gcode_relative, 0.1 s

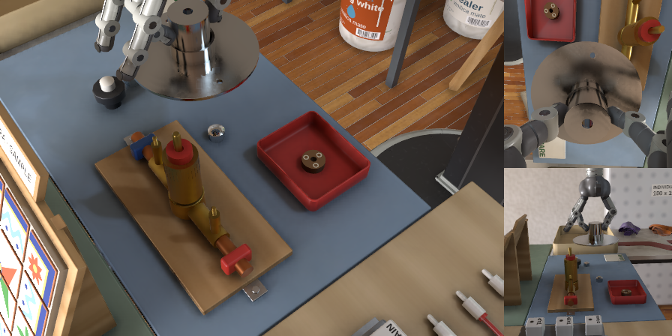R 612 -202 1054, 0 0 -100, 100 0 0, 43, tips 0 -35 175, 30 104 173, 0 31 177, -30 100 175. Camera 890 298 1515, -36 -47 -80, -80 60 0

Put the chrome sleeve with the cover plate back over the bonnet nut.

G91 G1 X17.6 Y19.6 Z7.9 A-0.1 B-0.1 C0.2 S28.8
